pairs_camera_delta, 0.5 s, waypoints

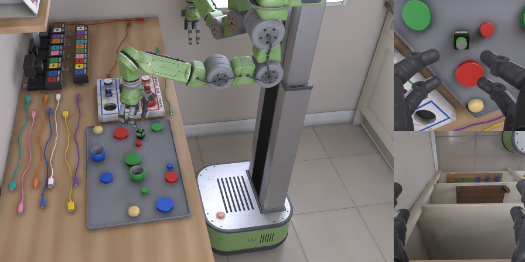R -26 -489 2311, -3 75 66, 17 65 -74, 126, tips 18 -74 147, 18 74 147, -18 74 147, -18 -74 147. L -226 -46 1663, -3 75 66, -42 59 -69, 45, tips 18 31 147, 18 -31 146, -18 -31 147, -18 31 147. Base. Camera 1157, 3 -75 -66

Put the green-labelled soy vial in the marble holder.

R: position x=+0 y=-1 z=+0 rotation rx=+0.1 ry=+0.0 rz=+0.0 | L: position x=+3 y=+6 z=-3 rotation rx=+0.0 ry=-2.5 rz=-2.2 grip=+1 thumb thumb_x=+0 thumb_y=+0 thumb_z=+0 index index_x=+0 index_y=-1 index_z=+0 middle middle_x=+0 middle_y=+0 middle_z=+0 ring ring_x=+0 ring_y=+0 ring_z=+0 | base forward=+0 left=+0 turn_left=+0.0
